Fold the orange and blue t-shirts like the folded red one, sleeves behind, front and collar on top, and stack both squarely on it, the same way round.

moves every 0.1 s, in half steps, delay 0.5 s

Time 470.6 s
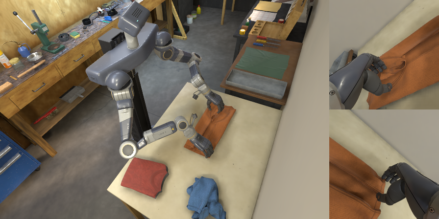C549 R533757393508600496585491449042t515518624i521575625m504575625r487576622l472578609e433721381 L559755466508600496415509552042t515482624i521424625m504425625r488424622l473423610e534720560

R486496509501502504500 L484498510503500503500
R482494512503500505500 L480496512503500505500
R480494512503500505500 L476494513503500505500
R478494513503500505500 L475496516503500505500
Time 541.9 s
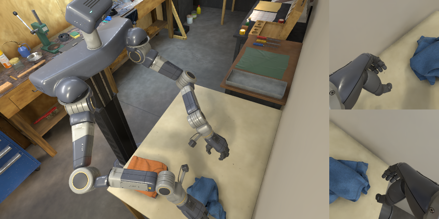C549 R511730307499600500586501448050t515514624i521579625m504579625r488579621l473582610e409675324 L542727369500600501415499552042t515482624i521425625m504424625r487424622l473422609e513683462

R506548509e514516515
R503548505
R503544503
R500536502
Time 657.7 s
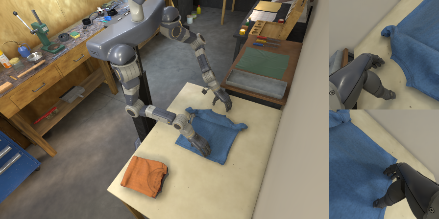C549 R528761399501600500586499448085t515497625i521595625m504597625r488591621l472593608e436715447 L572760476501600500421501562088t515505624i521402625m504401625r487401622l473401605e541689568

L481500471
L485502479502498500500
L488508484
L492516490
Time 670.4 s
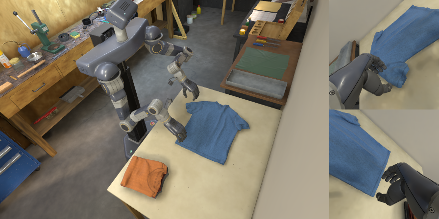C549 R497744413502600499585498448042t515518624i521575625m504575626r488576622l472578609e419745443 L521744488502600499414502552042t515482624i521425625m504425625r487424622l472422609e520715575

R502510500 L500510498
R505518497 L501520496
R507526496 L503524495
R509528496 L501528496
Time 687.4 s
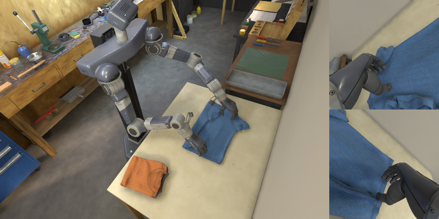C549 R525758397500600500585500448042t515518625i521575625m504576625r487576621l472578609e434740430 L578757453500600500414500552042t515482625i521424625m504425625r487424622l473422609e533709543

hold
R503490497498498500500 L502490498500500498500
R509480494 L507480494e507484494
R514474491500500498500 L511472494498500498500
R516472488499500496500 L510470492498500498500
R514474491 L508472492
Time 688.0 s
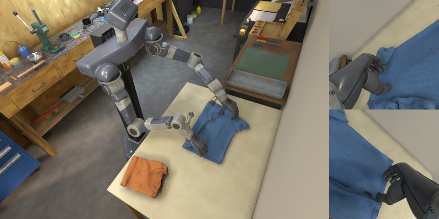C549 R525758397500600500585500448042t515518625i521575625m504576625r487576621l472578609e435740429 L579757452500600500414500552042t515482625i521424625m504425625r487424622l473422609e533708542

R510478492498500498500 L507476494500500498500
R505486495 L503484497
hold
hold
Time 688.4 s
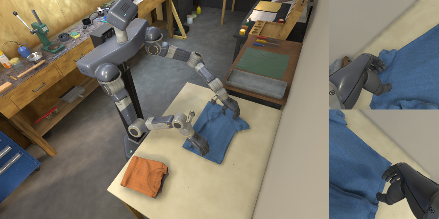C549 R527754395500600499586499448042t515518625i521575625m504576625r487576621l472578609e437738427 L581754451501600499414501552042t515482625i521424625m504425625r487424622l473422609e534706542

L498500500
hold
B503500500
B513500500
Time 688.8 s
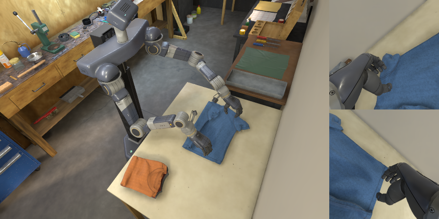C549 R530750393502600498586498449042t515518625i521575625m504576625r487576621l472578609e440736425 L582749450502600499414502552042t515482625i521424625m504425625r487424622l473422609e535704540

B526500500
B536500500
B540500500
B539500500
B532500500
B519500500
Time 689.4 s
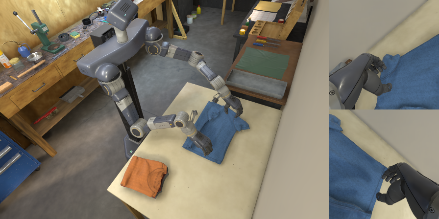C549 R531749393502600498586497449042t515518625i521575625m504576625r487576621l472578609e442736424 L584748449502600499414503552042t515482625i521424625m504425625r487424622l473422609e537704539

B506500500
hold
hold
hold
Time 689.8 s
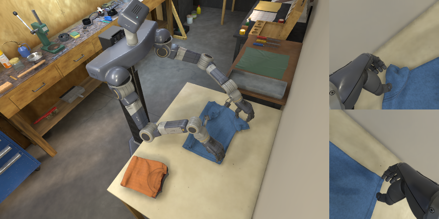C549 R547751383501600498586498449042t515518625i521575625m504576625r487576621l472578609e456736415 L599750439502600499414502552042t515482625i521424625m504425625r487424622l473422609e552704530

hold
hold
hold
hold
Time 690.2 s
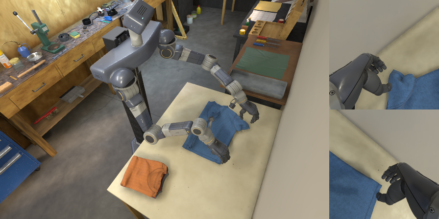C549 R550750381502600498586497449042t515518625i521575625m504576625r487576621l472578609e460736413 L603749437502600499414502552042t515482625i521424625m504425625r487424622l473422609e556704528

hold
hold
R498510500 L498512498
R498522500 L495524497
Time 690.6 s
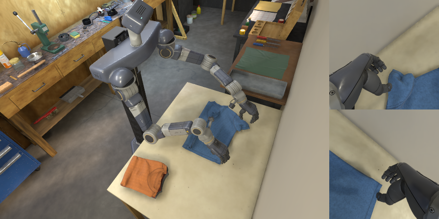C549 R551750381502600498586498449042t515518625i521575625m504576625r487576621l472578609e460736413 L603749437502600499415502552042t515482625i521424625m504425625r487424622l473422609e556704528

R498530500 L495532497
R498532500 L495534495
R498530500 L493534495
R496526501 L495528497
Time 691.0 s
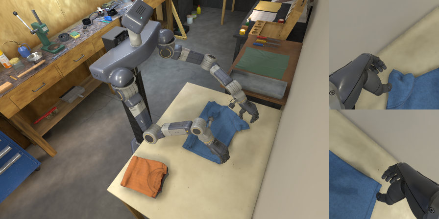C549 R550750381502600498586498449042t515518625i521575625m504576625r487576621l472578609e460736413 L603749437502600499414502552042t515482625i521424625m504425625r487424622l473422609e556704528

L496514499
R498502500
hold
hold
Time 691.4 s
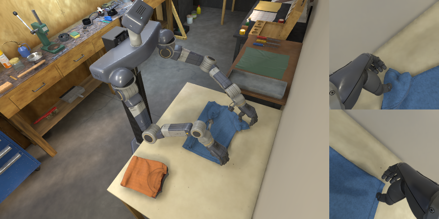C549 R550756381502600498586498449042t515518625i521575625m504576625r487576621l472578609e458738414 L602756436502600499414502552042t515482625i521424625m504425625r487424622l473422609e554707527

R498500500 L498500500
R498504500 L498502500
R498506500 L498504500
R498506500 L498506500
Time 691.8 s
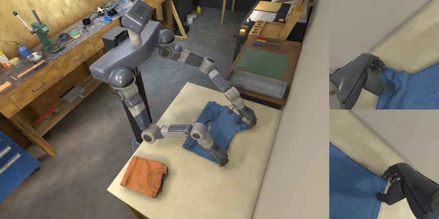C549 R550760381502600498586498449042t515518625i521575625m504576625r487576621l472578609e457738416 L602760436502600499415502552042t515482625i521424625m504425625r487424622l473422609e553709526

Ri500500501 L498506500
R498504500 L498506502
hold
hold
R500504500
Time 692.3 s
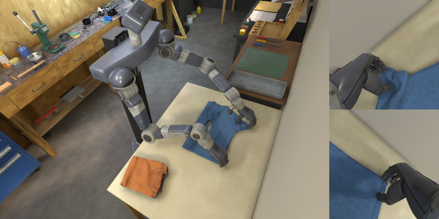C549 R550760381502600498586497449042t515518625i521575625m504576625r487576621l472578609e457739416 L602760436502600499414502552042t515482625i521424625m504425625r487424622l473422609e553709526

hold
hold
R498504502t500504500i500494500m500496500r500496500l500496500 Lt500495500i500503500m500504500r500505500l500504500
Rt500505500i500493500m500495500r500495500 Lt500494500i500504500l500505500
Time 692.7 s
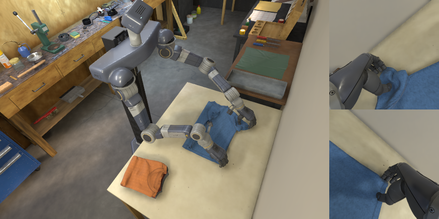C549 R550761381502600498586498449042t515518624i521575626m504576625r487576621l472578609e457739416 L602761436502600499414502552042t515482624i521424625m504425625r487424622l473422609e553709526

Rt500505500i500493499l500496500 Lm500504500r500506500l500505500
R500506500t500505500i500493499m500495500r500495500l500496500 Lt500495500i500504500m500504500r500506500l500505500
Rt500505500i500494500m500495500r500495500l500495500 L500506500t501495500i500504500m500504500r500506500l500505500
Rt500505500m500495500l500495500 Lm500504500r500506500l500505500
Rt500506500i500496500m500495500r500495500l500495500 Lt501495499i500504500m500504500r500506500l500505500
R498508500t500506500i500494500m500495500r500495500l500495500 Lt501494499i500504500m500504500r500506500l500505500
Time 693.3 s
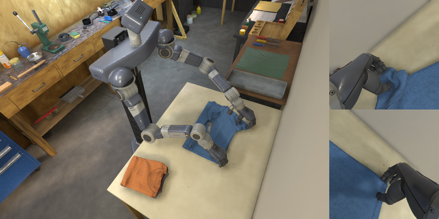C549 R550761381502600498586498449036t515520625i521570626m504572625r488572621l472574609e457739416 L601761436502600499414502552036t514479625i521427625m504428625r487428622l473426609e553709525

Rt500507500i500494500m500495500l500495500 Lt500495500m500504500r500506500l500505500
Rt500508499i500494500m500495500r500495500l500494500 Li500504500m500504500r500506500l500505500
Rt500508499i500494499m500495500r500495500l500494500 Lt500496500i500504500m500504500r500506500l500505500
Rt500508499i500494499m500495500r500495500l500494500 L500508502t500495500m500504500r500506500l500505500
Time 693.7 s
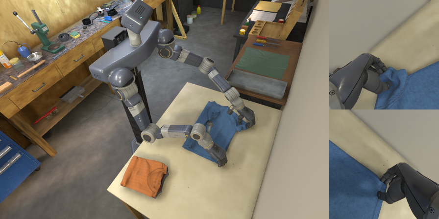C549 R550761381502600498586498449027t515523625i521563626m504566625r488567621l472569609e457739416 L601761436502600499414502552029t514476625i521431625m504432625r487436622l472432609e553709525

R500506500i500495500m500495500r500495500l500494500 Lt501494500i501504500m500505500r500506500l500505500
Rt501505500i500496500m500495500r500495500l500494500 Li501504500m500505500r500506499l500505500
R500508500t501505500i500495499m500495500r500495500l500494500 L498506502t501494500i500504500m500505500r500506499l500505500
Rt501506500i500495499m500494500r500495500l500494500 Lt500494500i500504500m500505500l500505500
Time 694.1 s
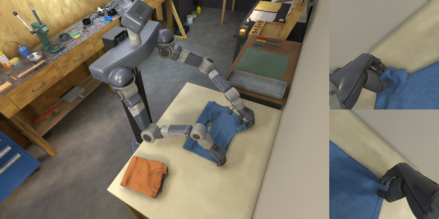C549 R550761381502600498586498449015t515528625i521556626m504560625r488561621l472562609e457739416 L601761436502600499414502552021t514472624i521436625m504437625r487443622l472438609e553709525

Rt501502500m500494500r500495500 L500506500t500493500i500504500m500505500l500505500
Rt501504499i500498499m500496499r500495500 Lt500493499i500504500m500505500l500505500
Rt502520494i499491497m500495497 Lt501492499i500505500m500506500
Rt504535486i498484493m501492495 Lt501497499i500505500m500506499
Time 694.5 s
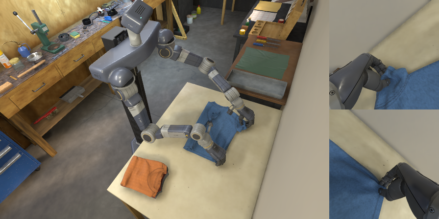C549 R550761381502600498586497449006t514532625i521551626m504554626r487554622l472555610e457739416 L602761436502600499414502552011t515468625i521441625m504443625r487450622l472444609e553709525

Rt506545477i497478489m501489493 Li500506500m500506499l501500500
Li500507499
Ri498477488 Lt501495499i499503499m500503499
Lt502479493i499510496m501506496
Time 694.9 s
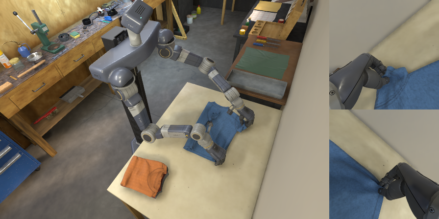C549 R550761381502600498586497449003t515532625i522549625m504550626r487548622l472550610e457739416 L602761436502600499414502552003t514464625i521445625m504447626r487453621l472450609e553709525

Rm500487493 L497508503t504465484i498516492m501510494
Lt506455476i498522489m502513492
R498506500
Rm497488493
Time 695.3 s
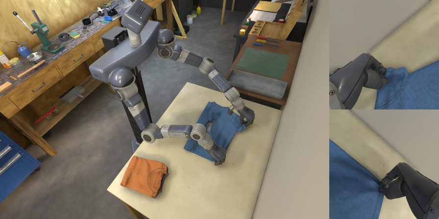C549 R550761381502600498586497449000t515535625i521549625m505551626r487547622l472550610e457739416 L602760436502600498415503552001t515465625i522448626m504450627r487453621l473451609e553709525

R498508502 L500508502
Lt507457476i498525488m504513493
hold
hold
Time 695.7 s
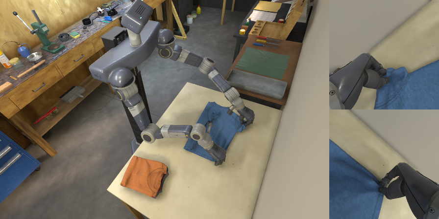C549 R550761380502600498586497448000t515535625i521549625m508551626r487547622l472550610e457739416 L602761436502600498415503552000t514463625i520449626m502451626r487453621l473451609e553709525

Lt506457476
R498508502502500500500
hold
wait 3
R500510502
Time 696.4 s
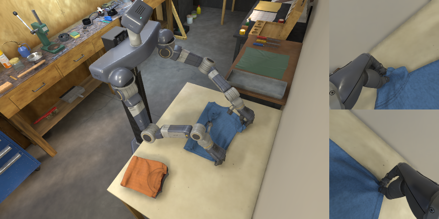C549 R550761381502600498586497448000t516535625i521550625m509551626r487547622l472550610e457739416 L602761436502600498414503552000t515462625i522448626m502452626r487453621l473451609e553709525

L498506500
R498508502
L498508500
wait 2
R498506502500500498500 L497500503500500500500
R497502505 L493490504498500498500
R497498505497500497500 L491482504497500495500t506457476
R495496505497500495500 L489474506497500495500
R493492504496500493500 L486472509497500495500
R493490504494502493500 L484472510497500495500
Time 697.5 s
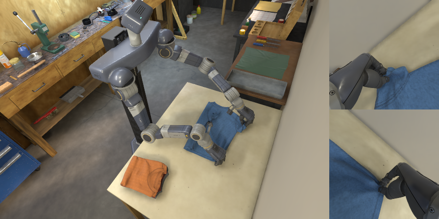C549 R550761380502600499586497448000t516535625i521550625m508551626r487547622l472550610e457739416 L602761436502600499414503552000t515462625i522448626m502451626r487453621l473451609e553709525

R493488506495500495500 L482472510497500495500
R493488506496500493500 L480470512496500493500
R491488506496500493500 L475470516496500493500e499500523
R489488506496500493500 L471470517496500493500e499500525
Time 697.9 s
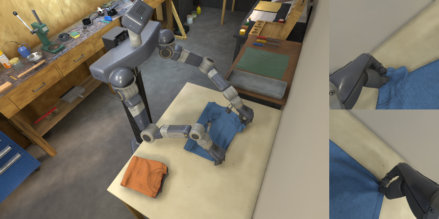C549 R550761381505600497585494448000t516535625i521550625m509551626r487547622l472550610e455740417 L600757436505600497415506552000t515462625i522448626m502452626r487453621l473451609e553710528

R487490507494500491500 L469470519494500493500
R487490507494500491500 L466474522494500493500
R487490507496500493500 L462478523496500491500
R485492507494500493500 L460480523496500491500
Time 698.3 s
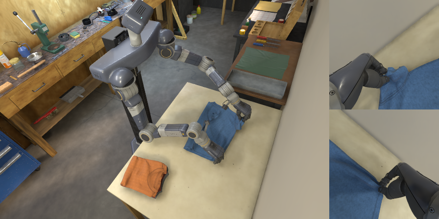C549 R549758382510599494585488448000t516535625i521550625m509551626r487547622l472550610e453741419 L597751439510599494415512551000t515462625i522447626m502452626r487453621l473451609e552711533

R485494507494500491500 L458484525496500493500e486514528
R486496509496500491500 L458490525496500493500e484516528
R486496509496500491500 L456496526494500491500e480520529
R486498509494500491500 L456500526494500491500
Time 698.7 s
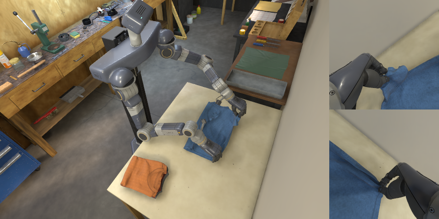C549 R547756383516598490584481449000t516535625i521550626m509551626r487547622l472550610e449743423 L591745443516598490416519551000t515462625i522447626m502452626r487453621l473451609e551712539

R486500509494500491500 L458502525496500493500
R485500507494500491500 L460506525496500493500
R485500507494500493500 L462510523496500491500
R487502507494500493500 L463512520496500491500e471518527
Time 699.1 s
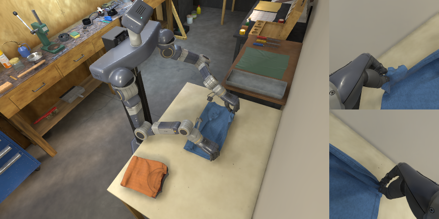C549 R544755384522597487582474450000t516535625i521550626m509551626r487547622l472550610e444745427 L582741448522597487417526550000t515461625i522447626m502452626r487453621l473451609e547716546

R489502506496500491500 L467516519494500493500
R489504506496500491500 L469520517494500493500
R489506506496500493500 L473522516496500493500
R491506504494500493500 L478524513496500493500
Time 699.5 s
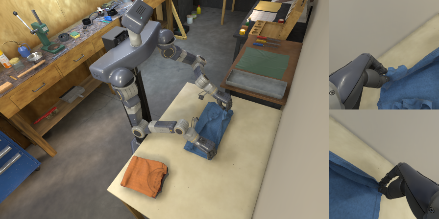C549 R542754386529594482580466451000t516535625i521550626m509551626r487547622l472550610e439747433 L573742453528594483419533549000t515461625i522447626m502452626r487453621l473451609e541722552

R493506504494500493500 L484524510497500495500
R493506504497500495500 L486522509497500495500
R495506503497500495500 L486522509497500495500
R497506503497500495500 L487522507497500495500
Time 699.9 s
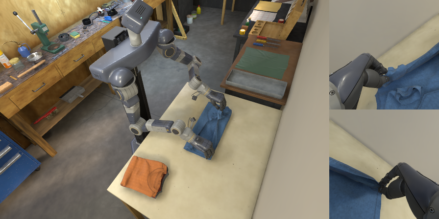C549 R539755387534592479578460452000t516535625i521550626m509551626r487547622l472550610e434748438 L566745457535591479422540547000t515461625i522447626m502452626r487453621l473451609e533726558

R496506501497500495500 L491520504
R496506501497500495500 L493518504499500496500
L494510501
hold
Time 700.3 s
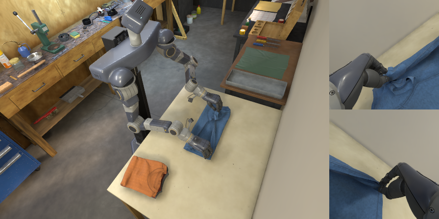C549 R538756388539589476576455454000t516535625i521550626m509551626r487547622l472550610e431748442 L563751460539589476424546546000t515461625i522447627m502452626r487453621l473451609e528728563

L498500500
hold
hold
hold
